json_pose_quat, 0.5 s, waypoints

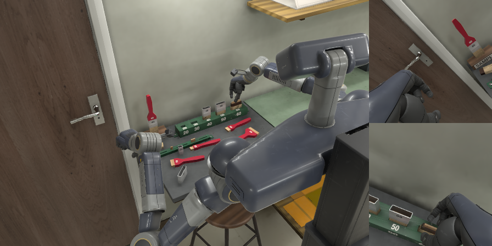R 701 -188 116, -1 23 -97, 100 -9 -3, 13, tips 15 27 124, 15 66 125, 7 43 74, -10 41 66, -21 39 59. L 508 380 181, 33 14 -93, -93 -11 -35, 16, tips 15 -25 124, 15 -69 125, 7 -43 74, -10 -40 66, -21 -39 59. Base. Camera -401 527 959, 74 -30 -60, -42 -90 -7
{"right": {"position": [0.701, -0.188, 0.116], "rotation": [0.090, -0.733, -0.670, -0.075], "gripper": 0.013, "thumb": [0.015, 0.027, 0.124], "index": [0.015, 0.066, 0.125], "middle": [0.007, 0.043, 0.074], "ring": [-0.010, 0.041, 0.066], "little": [-0.021, 0.039, 0.059]}, "left": {"position": [0.508, 0.380, 0.181], "rotation": [0.164, -0.739, 0.648, -0.079], "gripper": 0.016, "thumb": [0.015, -0.025, 0.124], "index": [0.015, -0.069, 0.125], "middle": [0.007, -0.043, 0.074], "ring": [-0.010, -0.040, 0.066], "little": [-0.021, -0.039, 0.059]}, "base": [0.000, 0.000, 0.000]}

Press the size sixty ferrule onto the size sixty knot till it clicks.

{"right": {"position": [0.599, -0.028, 0.120], "rotation": [0.055, -0.612, -0.787, -0.046], "gripper": 0.015, "thumb": [0.015, 0.025, 0.124], "index": [0.015, 0.068, 0.125], "little": [-0.021, 0.038, 0.059]}, "left": {"gripper": 0.015, "index": [0.015, -0.068, 0.125]}}
